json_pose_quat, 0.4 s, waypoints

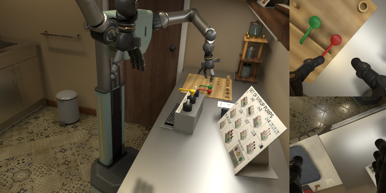R 449 -499 1320, 0 0 -100, 0 100 0, 126, tips 0 -75 145, 23 74 147, 0 74 147, -23 74 147. L 456 430 1008, 11 14 -98, 80 -61 0, 48, tips 0 34 145, 23 -102 129, 0 -32 147, -23 -103 129. Base. Camera 974 -1141 1626, -51 74 -44, 82 58 3
{"right": {"position": [0.449, -0.499, 1.320], "rotation": [0.001, 0.000, -1.000, -0.001], "gripper": 0.126, "thumb": [0.000, -0.075, 0.145], "index": [0.023, 0.074, 0.147], "middle": [0.000, 0.074, 0.147], "ring": [-0.023, 0.074, 0.147]}, "left": {"position": [0.456, 0.430, 1.008], "rotation": [0.040, -0.892, -0.442, -0.082], "gripper": 0.048, "thumb": [0.000, 0.034, 0.145], "index": [0.023, -0.102, 0.129], "middle": [0.000, -0.032, 0.147], "ring": [-0.023, -0.103, 0.129]}, "base": [0.000, 0.000, 0.000]}

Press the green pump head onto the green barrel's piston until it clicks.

{"left": {"position": [0.445, 0.529, 0.951], "rotation": [0.032, -0.864, -0.499, -0.061], "index": [0.023, -0.102, 0.130], "middle": [0.000, -0.032, 0.146]}}
